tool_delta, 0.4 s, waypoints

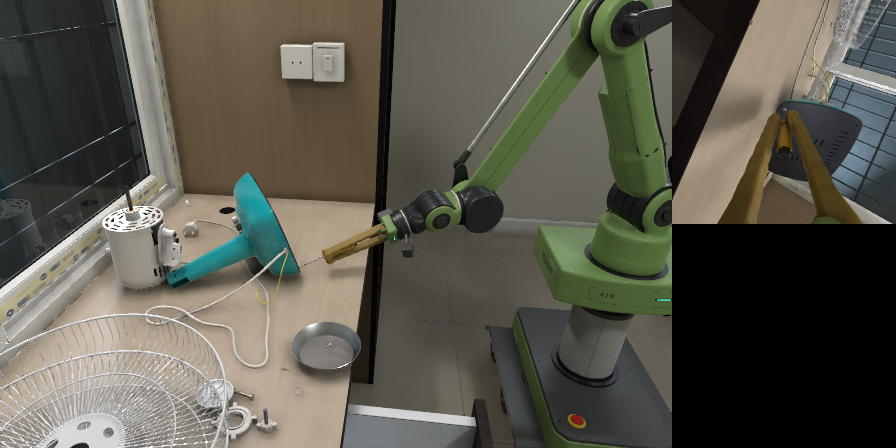R -13 559 921, -92 36 -17, -21 -81 -55, 8. Camera 606, 0 46 89, 100 0 0

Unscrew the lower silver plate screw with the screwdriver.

R499500502500500496492
